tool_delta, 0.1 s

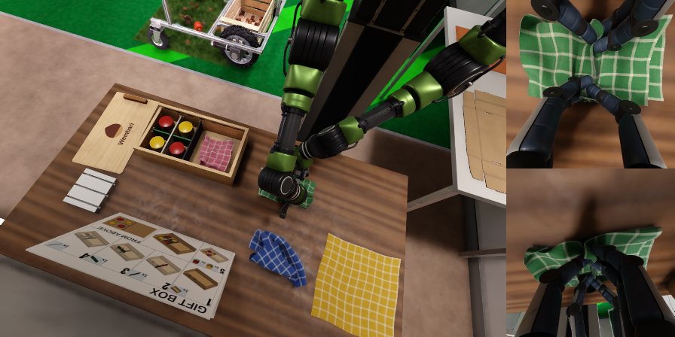R 176 790 256, 4 97 25, -94 -5 32, 0, tips 0 -7 146, 12 8 147, -12 5 147. L 200 792 325, -6 96 -28, -94 4 33, 0, tips 0 2 144, 12 -6 149, -12 -15 144. Base. Camera 813, 6 91 41, 100 -7 0

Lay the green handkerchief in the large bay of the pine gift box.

R499500489500501500500t500520489i500486494m500484492 L501499490500500500500t500487493i500520490m500502499 B500500500
